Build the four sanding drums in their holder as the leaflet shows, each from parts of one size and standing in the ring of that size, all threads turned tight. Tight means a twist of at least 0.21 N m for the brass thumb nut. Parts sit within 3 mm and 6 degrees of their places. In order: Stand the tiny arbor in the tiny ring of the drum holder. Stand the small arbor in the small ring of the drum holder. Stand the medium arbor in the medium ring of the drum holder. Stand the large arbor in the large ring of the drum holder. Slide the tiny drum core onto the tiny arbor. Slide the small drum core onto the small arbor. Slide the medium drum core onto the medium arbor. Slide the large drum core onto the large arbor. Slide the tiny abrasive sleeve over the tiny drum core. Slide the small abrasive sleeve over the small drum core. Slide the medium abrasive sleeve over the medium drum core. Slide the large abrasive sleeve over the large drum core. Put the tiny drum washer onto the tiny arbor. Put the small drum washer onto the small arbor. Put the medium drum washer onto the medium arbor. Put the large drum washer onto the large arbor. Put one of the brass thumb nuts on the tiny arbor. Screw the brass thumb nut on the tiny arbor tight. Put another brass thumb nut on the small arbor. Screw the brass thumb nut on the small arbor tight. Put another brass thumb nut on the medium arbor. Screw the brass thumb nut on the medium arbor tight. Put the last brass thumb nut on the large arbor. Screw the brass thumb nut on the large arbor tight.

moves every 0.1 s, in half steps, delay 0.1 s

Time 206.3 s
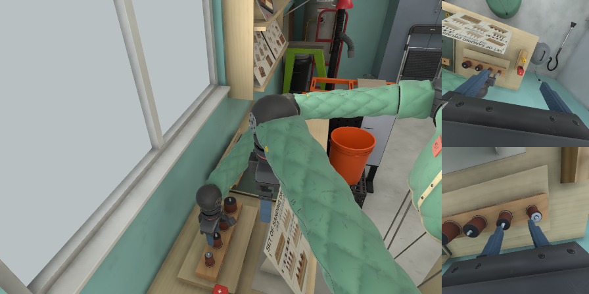C536 R479727412499600500468500405052e563641505 L519625360500600500474500403110e563600246

R545496594
R543496595
R543498595
R545498598
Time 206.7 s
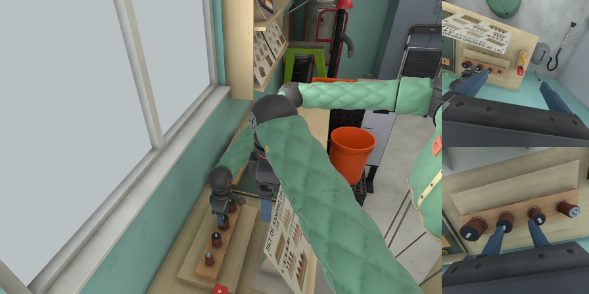C536 R488726433499600500468500405052e571639525 L519624360500600500474500403110e563600246

R545498598
R546496600
R546496596
R545498598
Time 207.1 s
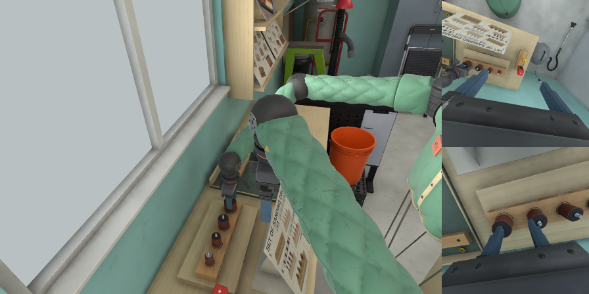C536 R498726455500600500468500405052e583637543 L519624360500600500474500403110e563600246

R543498595e550494555
R545498594e554492555
R549502592e558498553
R555508592e562504552
